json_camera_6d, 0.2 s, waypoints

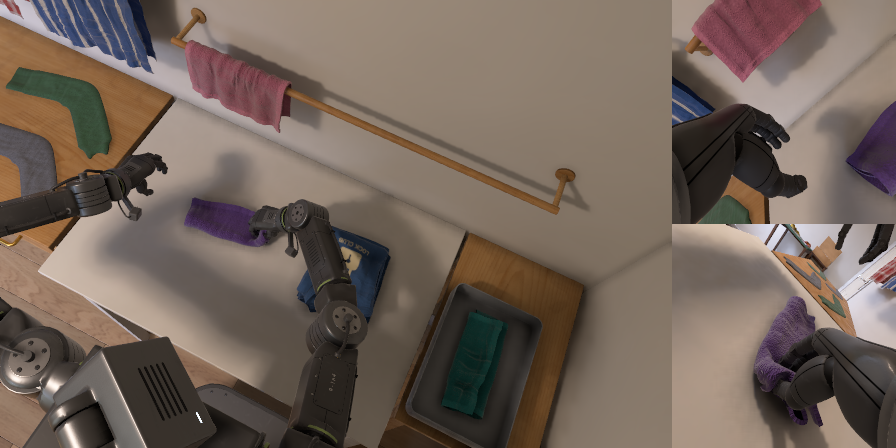R -185 27 1281, -18 39 90, -93 -37 -2, 4, tips 14 35 102, 18 51 104, 3 52 104, -11 49 102, -23 51 92. L -413 -100 1159, 4 20 98, -44 88 -16, 43, tips 13 -12 105, 18 -67 105, 3 -68 105, -11 -68 102, -23 -69 92. Base. Camera 1999, 8 -42 -90
{"right": {"position": [-0.185, 0.027, 1.281], "rotation": [-0.328, 0.842, -0.428, -0.928, -0.373, -0.022], "gripper": 0.004, "thumb": [0.014, 0.035, 0.102], "index": [0.018, 0.051, 0.104], "middle": [0.003, 0.052, 0.104], "ring": [-0.011, 0.049, 0.102], "little": [-0.023, 0.051, 0.092]}, "left": {"position": [-0.413, -0.100, 1.159], "rotation": [0.896, 0.425, -0.125, -0.441, 0.882, -0.162], "gripper": 0.043, "thumb": [0.013, -0.012, 0.105], "index": [0.018, -0.067, 0.105], "middle": [0.003, -0.068, 0.105], "ring": [-0.011, -0.068, 0.102], "little": [-0.023, -0.069, 0.092]}, "base": [0.000, 0.000, 0.000]}

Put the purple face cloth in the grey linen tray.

{"right": {"position": [-0.188, 0.028, 1.284], "rotation": [-0.328, 0.842, -0.429, -0.928, -0.371, -0.019], "gripper": 0.000, "thumb": [0.017, 0.058, 0.090], "index": [0.017, 0.036, 0.098], "middle": [0.003, 0.046, 0.102], "ring": [-0.011, 0.049, 0.102], "little": [-0.023, 0.050, 0.092]}, "left": {"position": [-0.413, -0.100, 1.160], "rotation": [0.896, 0.425, -0.126, -0.441, 0.882, -0.163], "gripper": 0.043, "thumb": [0.013, -0.012, 0.105], "index": [0.018, -0.066, 0.105], "middle": [0.003, -0.067, 0.105], "ring": [-0.011, -0.068, 0.102], "little": [-0.023, -0.069, 0.092]}, "base": [0.000, 0.000, 0.000]}
